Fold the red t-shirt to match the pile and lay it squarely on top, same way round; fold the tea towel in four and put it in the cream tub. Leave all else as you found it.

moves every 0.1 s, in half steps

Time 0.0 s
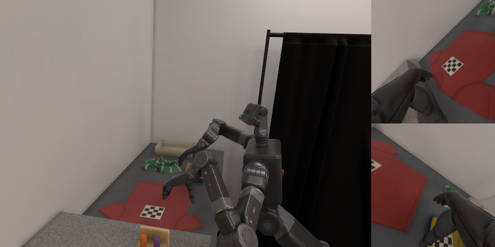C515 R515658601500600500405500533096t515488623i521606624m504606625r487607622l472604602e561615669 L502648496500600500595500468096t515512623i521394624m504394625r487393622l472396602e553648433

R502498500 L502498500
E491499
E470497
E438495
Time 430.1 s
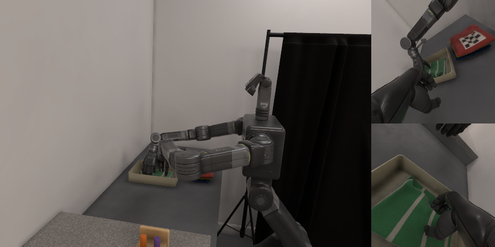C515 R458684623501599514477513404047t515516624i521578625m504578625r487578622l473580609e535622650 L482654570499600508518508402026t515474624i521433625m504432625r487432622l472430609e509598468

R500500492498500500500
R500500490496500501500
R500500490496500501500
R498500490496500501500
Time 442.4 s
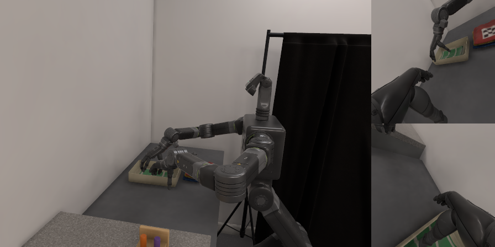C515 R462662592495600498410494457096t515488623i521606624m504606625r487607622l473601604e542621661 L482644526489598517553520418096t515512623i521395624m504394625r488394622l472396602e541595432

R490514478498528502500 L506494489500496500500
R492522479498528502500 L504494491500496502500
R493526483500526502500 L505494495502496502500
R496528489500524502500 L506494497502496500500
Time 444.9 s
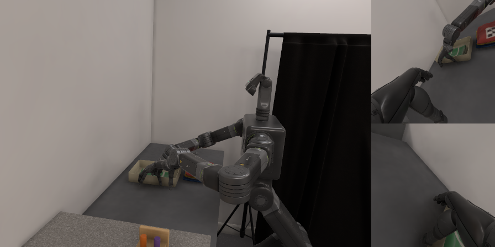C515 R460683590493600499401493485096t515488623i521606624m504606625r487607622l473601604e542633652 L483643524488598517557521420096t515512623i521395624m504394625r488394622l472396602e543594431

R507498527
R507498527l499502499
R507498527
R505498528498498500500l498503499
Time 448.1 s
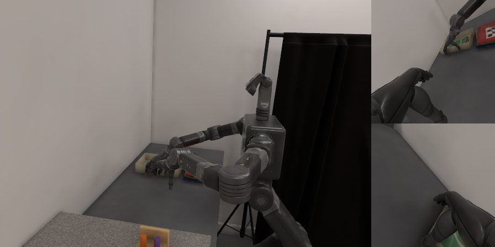C515 R465683623493600499402492482096t514491623i521606624m504606625r487607622l473604603e557626672 L483643524488598517557521420096t515512623i521395624m504394625r488394622l472396602e543594431

R510498543t500502501l498502499
R510498543t501501501
R510500543t501500500e518486519
R508498541t501500500e517484517
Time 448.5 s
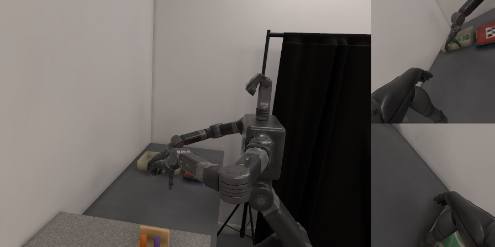C515 R466683633493600499402493481096t515494624i521606624m504606625r487607622l471606602e561624676 L483643524488598517557520420096t515512623i521395624m504394625r488394622l472396602e543594431

R508498541e517486515
R510498541
R510498541t500499500
R510498543
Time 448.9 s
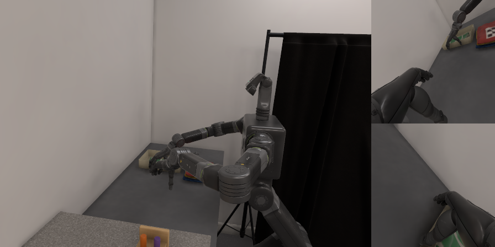C515 R468683642494600499402493481096t516493624i521606624m504606625r487607622l471606601e564621679 L483643524488598517557520420096t515512623i521395624m504394625r488394622l472396602e543594431

R510498543l500499500
R510498541l500499501
R510498541t500499499
R510498541l500499501
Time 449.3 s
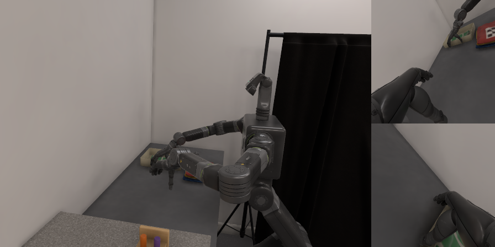C515 R469683649493600499402493481096t516493624i521606624m504606625r487607622l472605602e568620681 L483643524488598517557520420096t515512623i521395624m504394625r488394622l472396602e543594431

R510498543l500498501
R510498541t499500500l499499501
R510500541
R510500541l499499501
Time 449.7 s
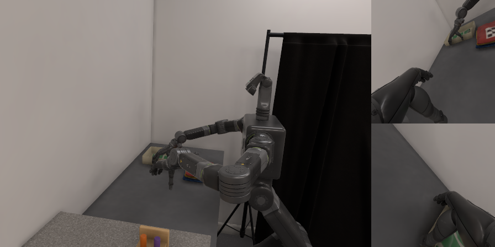C515 R471683658493600499402493481096t516493623i521606624m504606625r487607622l472604602e571618683 L483643524488598517557520420096t515512623i521395624m504394625r488394622l472396602e543594431

R510500541l499500500
R510498543
R510498541
R510500541l499500500
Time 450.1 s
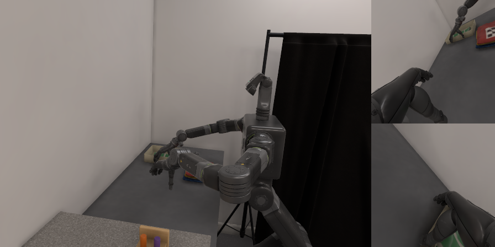C515 R472683667493600499402493481096t516493623i521606624m504606625r487607622l472604603e573617685 L483643524488598517557521420096t515512623i521395624m504394625r488394622l472396602e543594431

R510500541
R512500541
R516500540
R519500537e516490509
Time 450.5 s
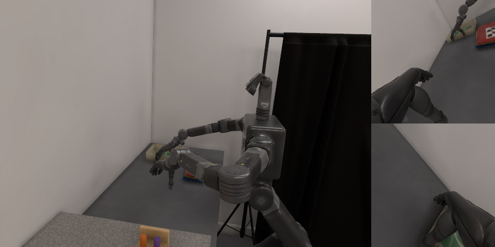C515 R475683676493600499402493481096t516493623i521606624m504606625r487607622l472604603e576616686 L483643524488598517557520420096t515512623i521395624m504394625r488394622l472396602e543594431

R521500537l499501499e516488509
R521498537t500498500
R522498539t500496500
R522500539
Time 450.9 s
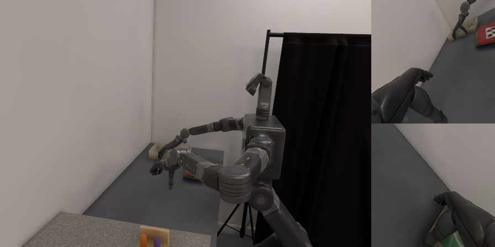C515 R479683684493600499402493481096t516490623i521606624m504606625r487607622l473603603e579615688 L483643524488598517557521420096t515512623i521395624m504394625r488394622l472396602e543594431

R521500537t500497500l498502499
R521500537l497503498
R522500539
R519500537
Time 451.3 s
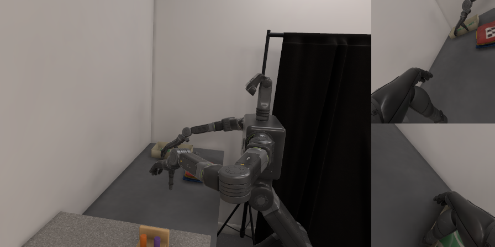C515 R483683691493600499402493481096t516488623i521606624m504606625r487607622l472604602e582614689 L483643524488598517557520420096t515512623i521395624m504394625r488394622l472396602e543594431

R519500537
R519500537t499500500
R518500533
R515500528
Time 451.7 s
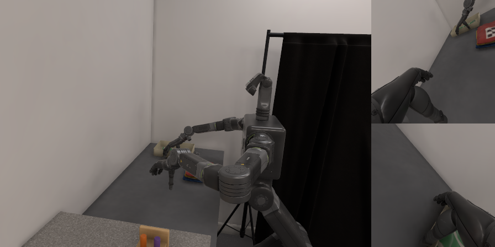C515 R486683698493600499402493481096t516488623i521606624m504606625r487607622l472604602e584614689 L483643524488598517557520420096t515512623i521395624m504394625r488394622l472396602e543594431

R512498522
R509498515
R505500507
hold
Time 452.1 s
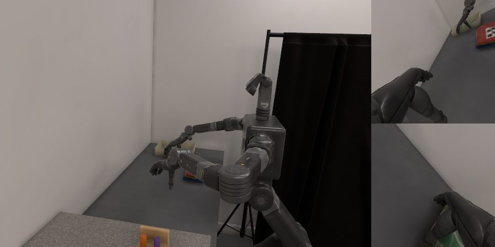C515 R487683701493600499402493481096t515488623i521606624m504606625r487607622l472604602e585614689 L483643524488598517557520420096t515512623i521395624m504394625r488394622l472396602e543594431

Rl497502498
hold
Rt500499500
R500500502
R501500506
R501500508498502500500
R500500510t499500500
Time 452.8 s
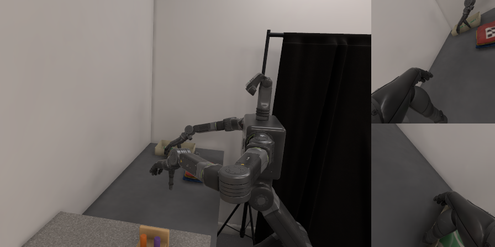C515 R488683702493600499402493481096t516488623i521606624m504606625r487607622l472604602e585614689 L483643524488598517557520420096t515512623i521395624m504394625r488394622l472396602e543594431

R500500508l498502498
R500498510
R501500508
R501500504l497502498
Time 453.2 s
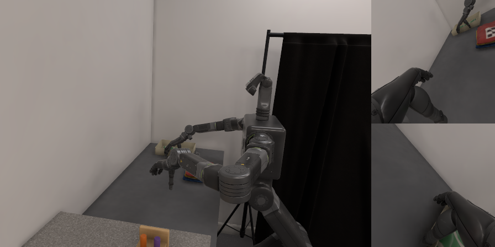C515 R487683704493600499402493481096t515488623i521606624m504606625r487607622l472604602e585615689 L483643524488598517557520420096t515512623i521395624m504394625r488394622l472396602e543594431

Rl497503497
Rl497503497
Rl498503497
R500498498l498503497
R498494488l498503497
R496488478500502500500l498503497
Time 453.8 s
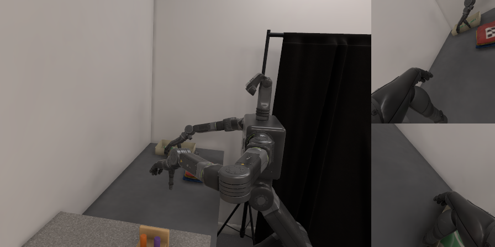C515 R487683702493600498402493482096t515488623i521606624m504606625r487607622l471605602e585615689 L483643524488598517557520420096t515512623i521395624m504394625r488394622l472396602e543594431

R494476471500504502500l499502499
R496464468500506502500l501500500
R499452472499508504500
R502446477499510504500l501499501
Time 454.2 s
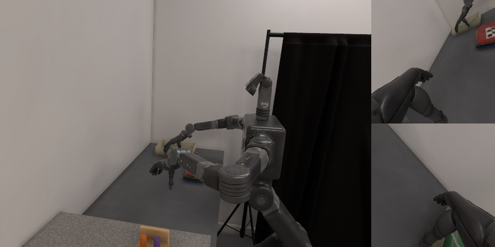C515 R487675697491600499401491486096t515488623i521606624m504606625r487607622l472606602e588611691 L483643524488598517557520420096t515512623i521395624m504394625r488394622l472396602e543594431

R503440483499510506500
R505438483499510506500
R505440481499510506500
R504444479499510504500
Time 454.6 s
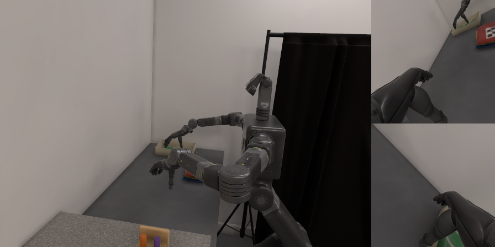C515 R487663693486599499401486494096t515488623i521606624m504606625r487607622l472604603e593605693 L483643524488598517557520420096t515512623i521395624m504394625r488394622l472396602e543594431

R506448477501514506500
R507452472501516508500
R506454468501516508500
R506452466500518508500
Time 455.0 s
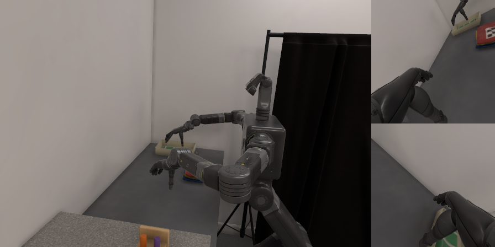C515 R489653688481598502402481505096t515488623i521606624m504606625r487607622l472604603e598601694 L483643524488598517557520420096t515512623i521395624m504394625r488394622l472396602e543594431

R507456462500518508500
R509458462501518506500
R510458457501516506500
R510460457501516508500
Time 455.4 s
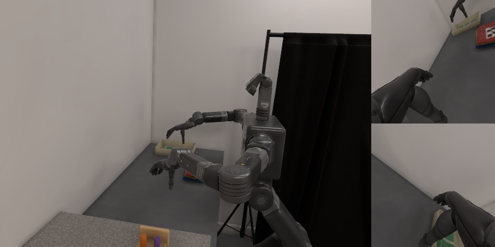C515 R490645680477597505404476517096t515488623i521606624m504606625r487607622l472604603e601599694 L483643524488598517557520420096t515512623i521395624m504394625r488394622l472396602e543594431

R512462455501518508500
R512464453501518508500
R510468455501516508500
R509474462499512506500e490496500
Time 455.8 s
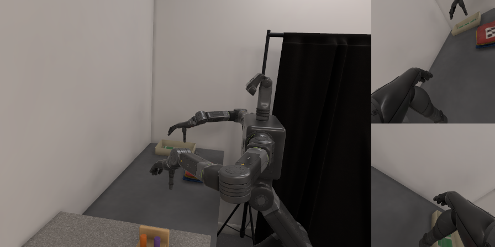C515 R493638671472595509409470528096t515488623i521606624m504606625r487607622l472604603e601599694 L483643524488598517557520420096t515512623i521395624m504394625r488394622l472396602e543594431

R507480470499510504500
R504486479500506502500
R502494487
R501496496500502500500
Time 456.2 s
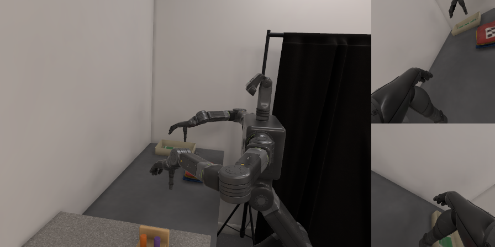C515 R494635667471595510410469532096t515488623i521606624m504606625r487607622l472604603e599599694 L483643524488598517557520420096t515512623i521395624m504394625r488394622l472396602e543594431

hold
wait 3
R500500498
R497502496
hold
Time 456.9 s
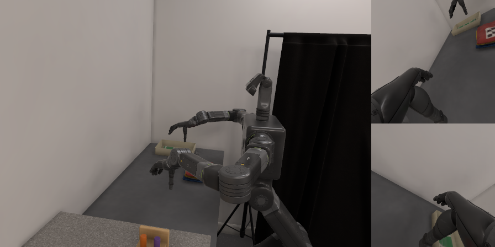C515 R493636667471595510411469532096t515488623i521606624m504606625r487607622l472604603e599599694 L483643524488598517557520420096t515512623i521395624m504394625r488394622l472396602e543594431

R500500498
hold
hold
hold
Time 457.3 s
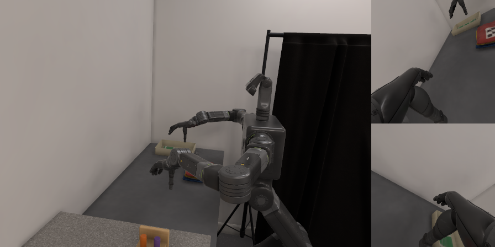C515 R493636667471595510411469532096t515488623i521606624m504606625r487607622l472604603e598599694 L483643524488598517557520420096t515512623i521395624m504394625r488394622l472396602e543594431

hold
hold
hold
hold
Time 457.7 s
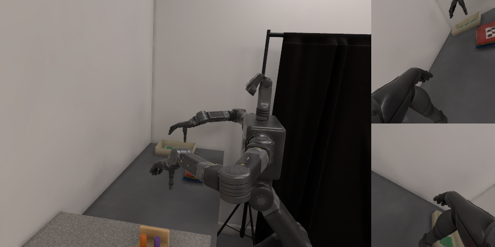C515 R493636667471595510411469532096t515488623i521606624m504606625r487607622l472604603e598599694 L483643524488598517557520420096t515512623i521395624m504394625r488394622l472396602e543594431

done
